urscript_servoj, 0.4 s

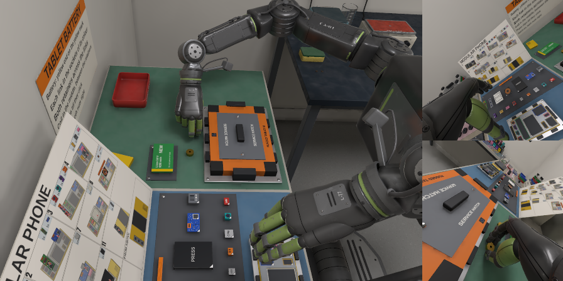R joints 98 36 -110 67 138 -64 -74, 555 -170 8, 0 0 -100, 0 100 0, 14, tips 15 31 125, 24 59 126, 6 61 125, -10 43 56, -22 42 51. L joints 113 70 -72 118 88 -97 47, 409 296 247, 0 0 -100, -100 0 0, 96, tips 15 12 123, 21 -106 124, 4 -106 125, -13 -107 122, -28 -104 102. Torso joints 334. Base. Camera 577 536 710, -7 -68 -73, -100 3 7
servoj([1.7038, 0.6366, -1.9260, 1.1658, 2.4167, -1.1088, -1.2977]) # right
rq_move(218) # right
set_thumb([0.015, 0.031, 0.125]) # right
set_index([0.024, 0.059, 0.126]) # right
set_middle([0.006, 0.061, 0.125]) # right
set_ring([-0.010, 0.043, 0.056]) # right
set_little([-0.022, 0.042, 0.051]) # right
servoj([1.9790, 1.2214, -1.2545, 2.0588, 1.5434, -1.6878, 0.8244]) # left
rq_move(0) # left
set_thumb([0.015, 0.012, 0.123]) # left
set_index([0.021, -0.106, 0.124]) # left
set_middle([0.004, -0.106, 0.125]) # left
set_ring([-0.013, -0.107, 0.122]) # left
set_little([-0.028, -0.104, 0.102]) # left
set_torso([0.334])
set_base([0.000, 0.000, 0.0000])

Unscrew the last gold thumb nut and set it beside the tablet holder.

servoj([1.7046, 0.6365, -1.9256, 1.1647, 2.4170, -1.1104, -1.2977]) # right
rq_move(168) # right
set_thumb([0.014, 0.022, 0.124]) # right
set_index([0.024, 0.071, 0.125]) # right
set_middle([0.006, 0.071, 0.125]) # right
set_ring([-0.010, 0.042, 0.059]) # right
set_little([-0.022, 0.041, 0.054]) # right
set_base([0.000, 0.000, 0.0002])
